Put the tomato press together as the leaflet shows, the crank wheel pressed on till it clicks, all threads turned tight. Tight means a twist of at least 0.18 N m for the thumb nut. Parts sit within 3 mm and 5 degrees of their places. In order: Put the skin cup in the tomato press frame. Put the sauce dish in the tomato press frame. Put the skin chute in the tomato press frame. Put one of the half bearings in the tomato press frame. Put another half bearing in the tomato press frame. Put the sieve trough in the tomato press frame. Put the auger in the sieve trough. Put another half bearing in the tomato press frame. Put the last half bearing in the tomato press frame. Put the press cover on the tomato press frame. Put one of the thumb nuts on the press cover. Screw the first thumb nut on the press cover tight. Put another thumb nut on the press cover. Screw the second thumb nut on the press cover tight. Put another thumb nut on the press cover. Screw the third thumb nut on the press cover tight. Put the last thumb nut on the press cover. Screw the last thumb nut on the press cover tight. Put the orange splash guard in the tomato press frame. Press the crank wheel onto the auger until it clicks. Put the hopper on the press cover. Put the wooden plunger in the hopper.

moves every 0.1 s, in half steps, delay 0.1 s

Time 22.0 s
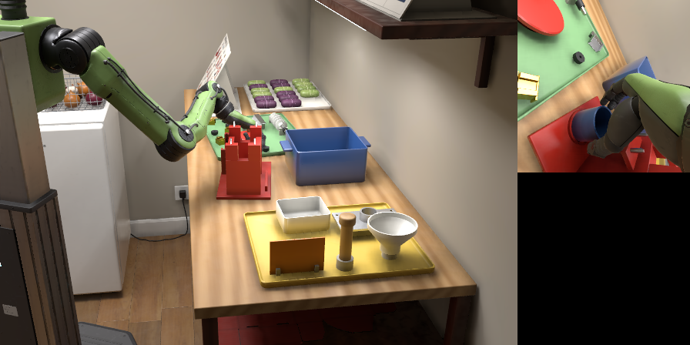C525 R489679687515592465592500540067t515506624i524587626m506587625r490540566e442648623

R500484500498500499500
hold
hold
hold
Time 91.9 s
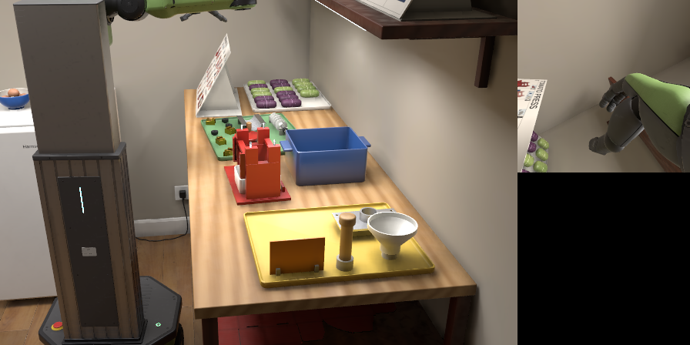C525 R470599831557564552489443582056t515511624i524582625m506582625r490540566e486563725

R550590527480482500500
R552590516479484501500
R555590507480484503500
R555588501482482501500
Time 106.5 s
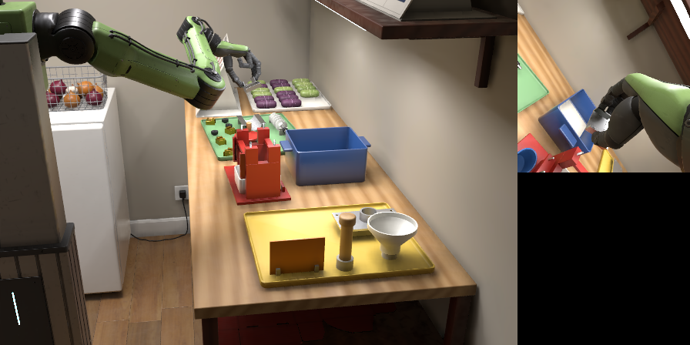C525 R491624682538590477588473540035t515521624i523571625m506571625r490543556e462609614

R513588497493518518500
R511598494492520519500
R507602489492520519500
R502598486491518517500
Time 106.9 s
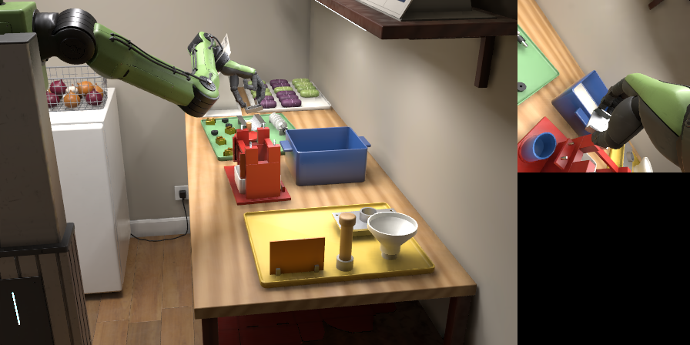C525 R493644681521592468595488528035t515521624i523571625m506571625r490543556e457616616

R496584485491516515500
R492568486491512512500
R494538492495508506500
R498514497
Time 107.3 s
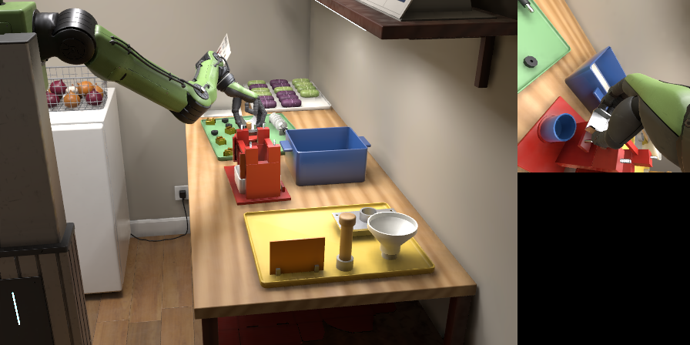C525 R491659678510592461598498519035t515521624i523571625m506571625r490543556e452620618

hold
hold
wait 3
R500496500
hold
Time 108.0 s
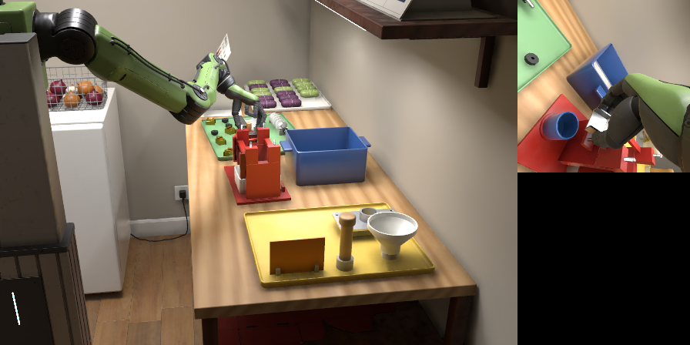C525 R491659678509592461598498519035t515521624i523571625m506571625r490543556e452620618

hold
hold
R498506504498498504500
R496512505496498505500
Rt500521495
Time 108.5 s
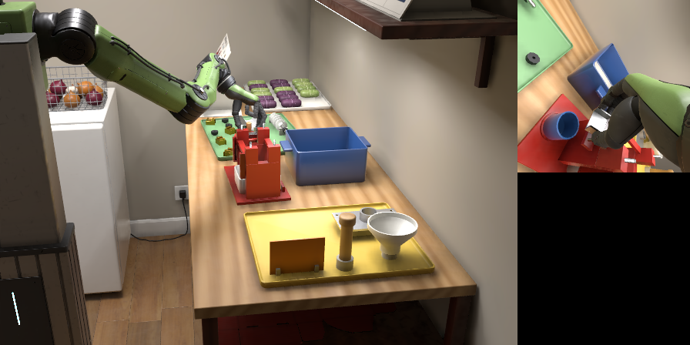C525 R491660679508591460598500520035t515521624i523571625m506571625r490543556e451620620

R498502501498500501500
hold
hold
R500500497
R502502496502502499500
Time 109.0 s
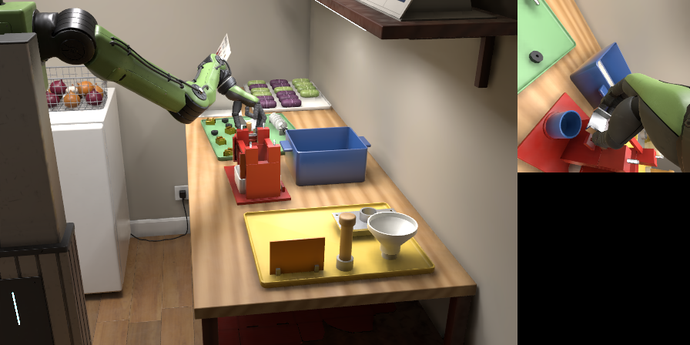C525 R491660679507591460598501520035t514521624i523571625m506571625r490543556e451620620

hold
hold
R500498500500500500500
hold
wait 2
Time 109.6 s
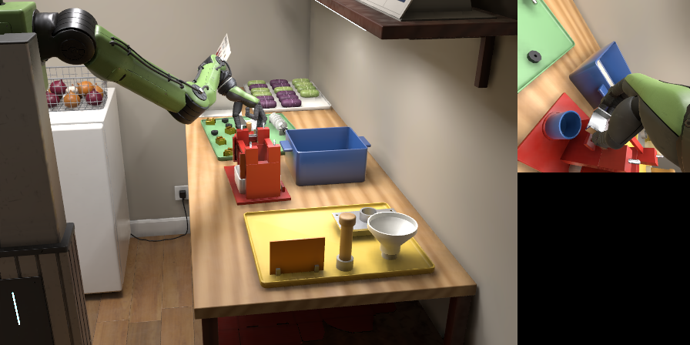C525 R492661679507591460598500519035t514521624i523571625m506571625r490543556e451620620

R500500497502502499500
R500504497
R500508500
R498514501
R498518501501500502500
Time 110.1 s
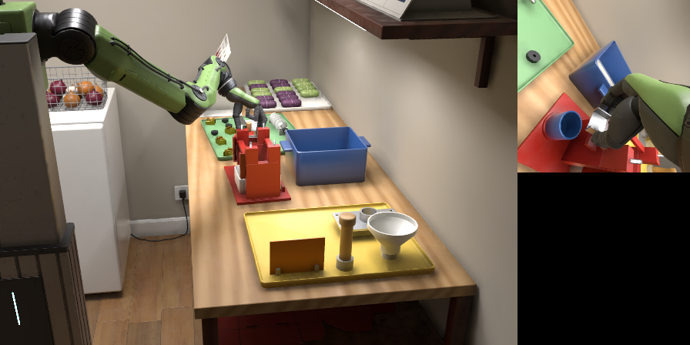C525 R492662679507592461598500518035t514521624i523571625m506571625r490543556e451621619

R499518498
R499512498502500499500t503521495m500489495
R500506500
hold
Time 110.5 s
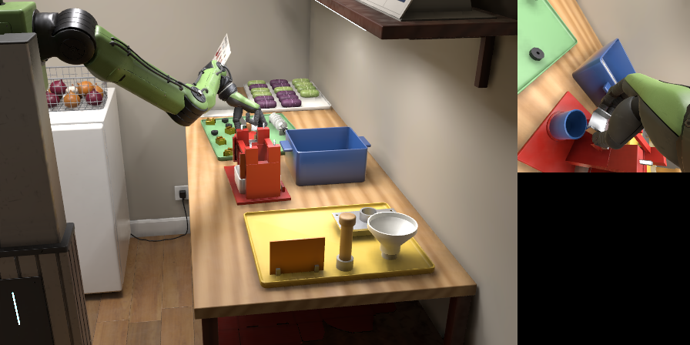C525 R492666678507592462598500518035t514521624i523571625m506571625r490543556e450622619

R498500501500500500500
hold
hold
hold
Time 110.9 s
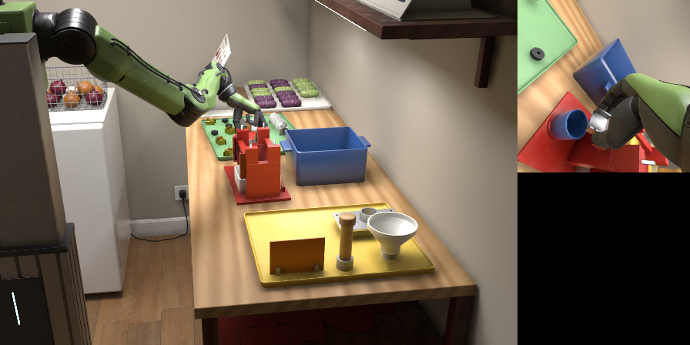C525 R492666678507592462598500518035t514521624i523571625m506571625r490543556e450622619

Rt501511498i500495499m500494498
R500498500t500499500i500499500m500499500
Rt500498500i500502500m500501500
Rt500498500i500503500m500503500
Rt500497500i500504500m500504500
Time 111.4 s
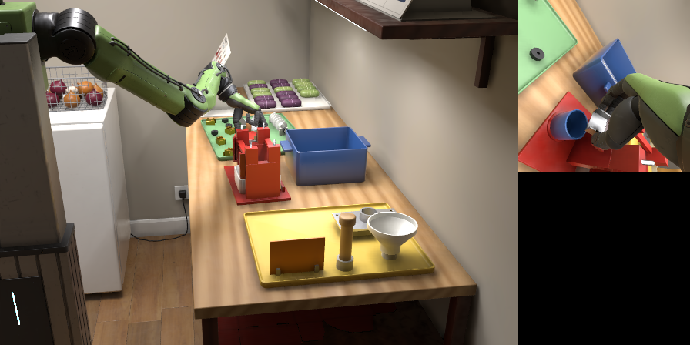C525 R492666678507592462598500518039t514518625i524572625m506572625r490543556e450622619

Rt501494500i500507500m500507500r500499502
Rt501496500m500505500r500499505
Rr500497506
Ri500501500r500498506
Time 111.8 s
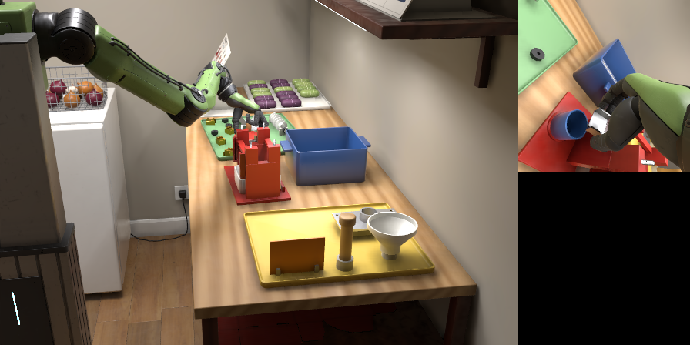C525 R492666678507592462598500518050t514514625i524579625m506579625r490542559e450622619

Rr500499505
hold
hold
R500494500r500500501
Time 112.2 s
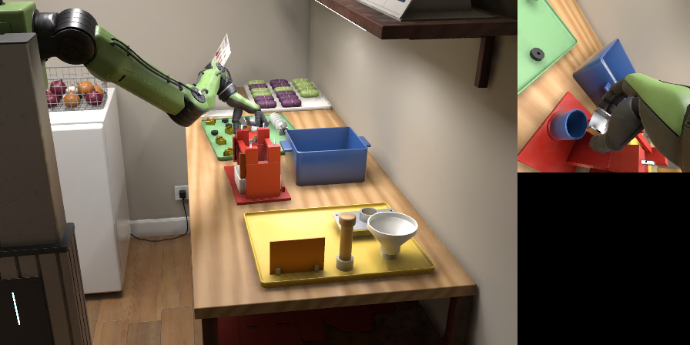C525 R492666678507592462598500518050t515514624i524579625m506579625r490540565e450622619

R500484500
R498470501499500498500
R497462500499500498500
R499466498499500498500
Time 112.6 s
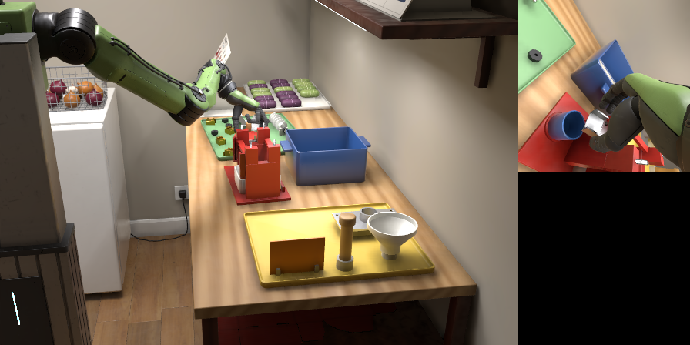C525 R492662679508592462598499518050t515514624i524579625m506579625r490540566e451620619

R500482500
hold
hold
hold
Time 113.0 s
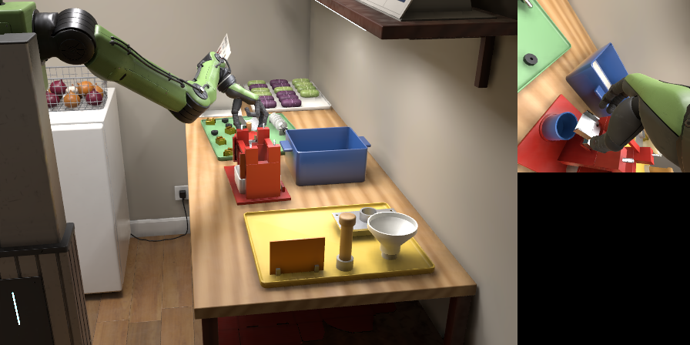C525 R492658678508592461598499518050t515514624i524579625m506579625r490540566e452620619

hold
hold
R499500498
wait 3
R487492510501492502500
R474484522500482503500
R463476531501474504500
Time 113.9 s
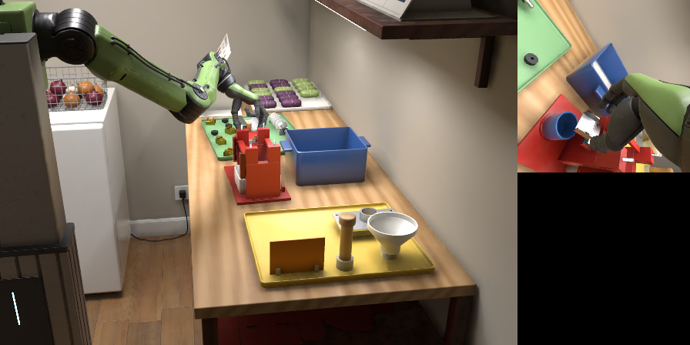C525 R490657680509592462598499521050t515514624i524579625m506579625r490540566e451620620

R457472536502472503500
R454470535502470503500
R454470533501468502500
R454468533501468502500
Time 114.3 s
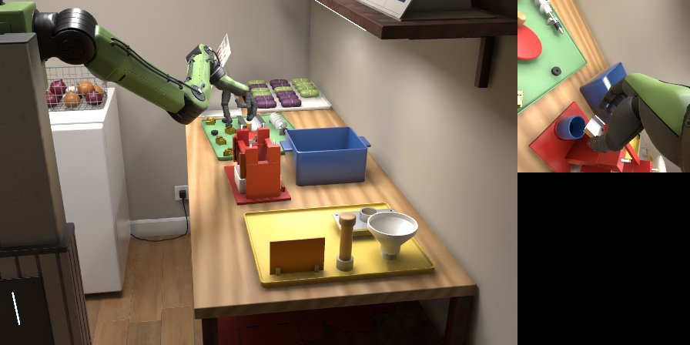C525 R482652687515592465591501541050t515514624i524579625m506579625r490540566e450621621

R456468529503472500500
R472480519502482499500
R489492506
hold
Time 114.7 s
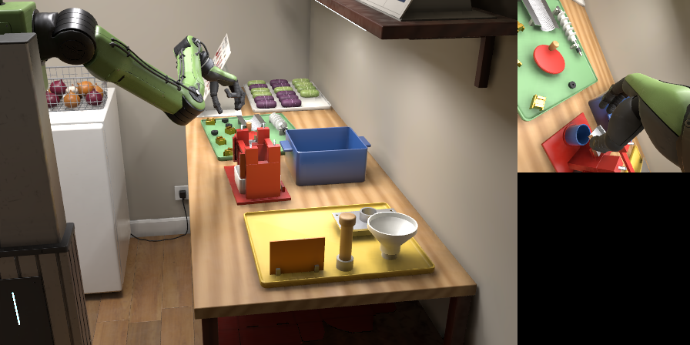C525 R475646692521593469583500556050t515514624i524579625m506579625r490540566e448622622

hold
hold
R498500501500500500500
hold
hold
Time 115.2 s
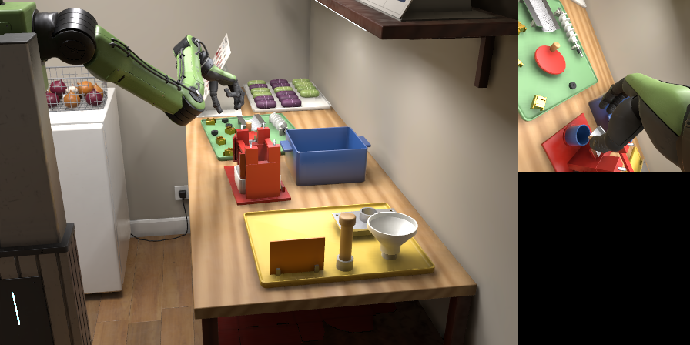C525 R475646692521593469583500556050t515514624i524579625m506579625r490540566e448622622

hold
B502500501
R498500501 B508500505
B517500512
B526500519
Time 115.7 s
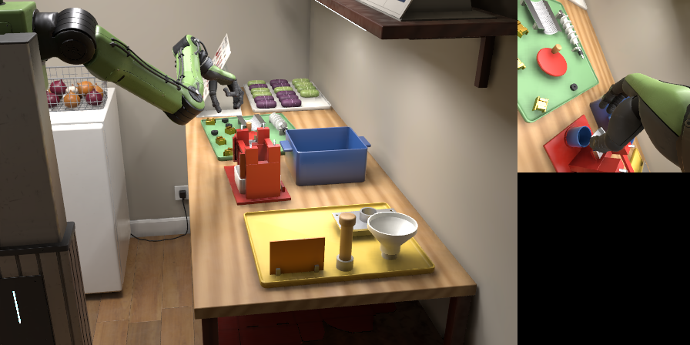C525 R473646696521593470582500557050t515514624i524579625m506579625r490540566e447622626

B535501525
B543501531
B551502535
B557502538
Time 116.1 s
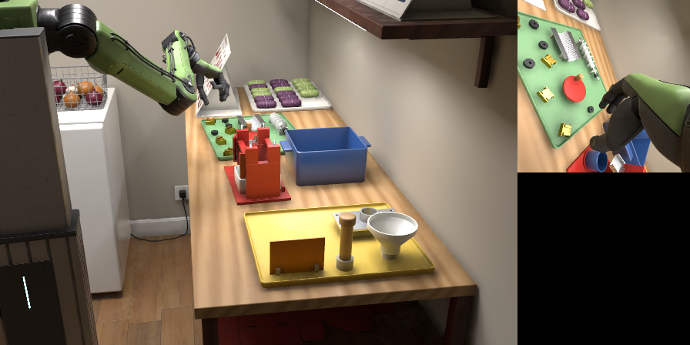C525 R457646723524593472577500564050t515514624i524579625m506579625r490540566e438622651

R498500504 B562502542
B566503544
R496500502500500500500 B569503548
B571503548
